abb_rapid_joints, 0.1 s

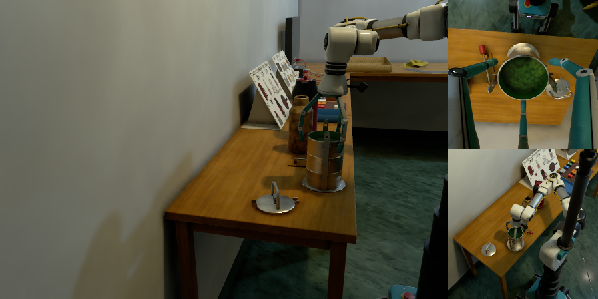R joints 82 40 -92 142 76 -92 37, 383 -56 144, 6 1 -100, 42 91 3, 128, tips 0 -70 199, 60 35 200, -61 35 200. Torso joints 375. Camera 333 1051 523, 30 -89 -35, -95 -31 -4
MoveAbsJ [82.1,39.7,-91.6,141.8,75.8,-91.6,37.1], vmax, fine, tool0;
g_MoveTo 127.6;
Set_thumb [0.0,-70.3,199.1];
Set_index [60.5,35.1,199.8];
Set_middle [-60.8,35.2,199.7];
Set_torso [374.8];

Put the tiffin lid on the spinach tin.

MoveAbsJ [85.6,39.6,-87.8,142.6,82.2,-93.3,37.7], vmax, fine, tool0;
g_MoveTo 127.4;
Set_thumb [0.0,-70.5,199.1];
Set_index [60.9,35.2,199.7];
Set_middle [-60.4,34.8,199.7];
